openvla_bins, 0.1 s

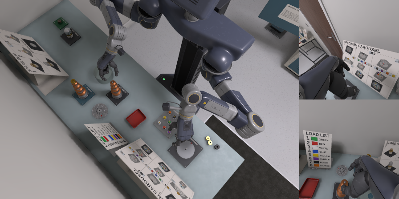R -204 -120 1143, 19 66 73, -90 41 -13, 30, tips 16 16 124, 15 78 126, 7 44 74, -10 40 66, -21 39 59. L 101 165 976, -34 38 86, -21 -92 33, 32, tips 16 -14 124, 15 -79 125, 6 -43 74, -10 -40 66, -21 -39 59. Base. Camera 1300, 0 -33 -94

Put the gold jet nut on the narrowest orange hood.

127 127 128 128 128 128 80 128 128 128 128 128 128 128 128 128 128 128 128 128 128 128 127 127 128 128 128 128 86 128 128 128 128 128 128 128 128 128 128 128 128 128 128 128 128 133 128
